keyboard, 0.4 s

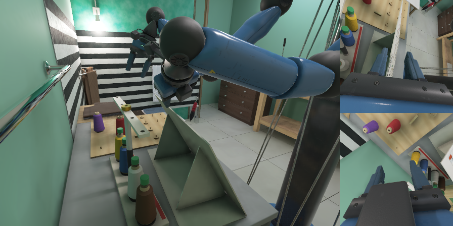R -144 95 747, -39 92 -4, 90 37 -24, 60. L 12 134 475, -3 64 76, 85 -38 36, 40. Base. Camera 443, 1 36 93, 100 -2 0

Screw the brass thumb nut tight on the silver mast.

L> d64 r13 s43 k6 j15
